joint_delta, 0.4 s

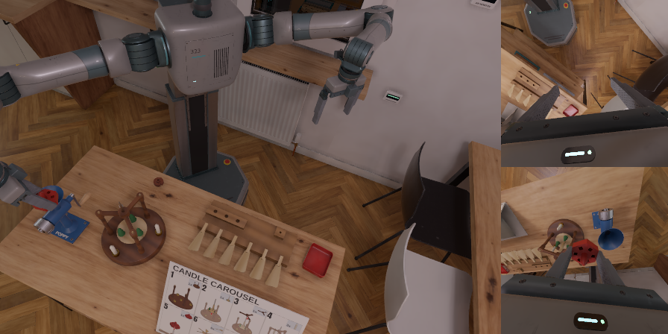R joints 107 86 -96 84 -73 108 70, 433 -637 334, -12 27 -95, -92 -39 0, 59. L joints 116 58 -96 117 109 -98 59, 499 316 406, 0 0 -100, 0 100 0, 128. Torso joints 786. Base. Camera 1081 -379 1185, -50 33 -80, 44 89 10

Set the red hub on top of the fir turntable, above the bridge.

R515426461643560437591494 L501500500500501500500500 B500500500
